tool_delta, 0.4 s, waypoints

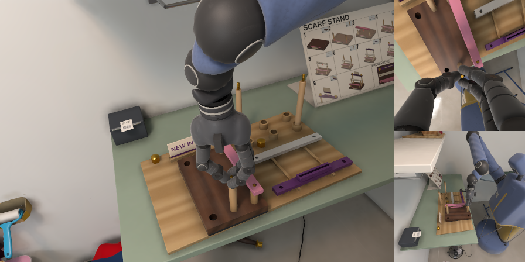R 12 447 400, 6 100 3, 99 -6 -13, 0, tips 0 -8 176, 15 7 177, -15 8 177. Base. Camera 607, -8 62 78, 99 12 0

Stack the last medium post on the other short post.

R500501498500500500501t500503499i500497499m500498499 B500500500
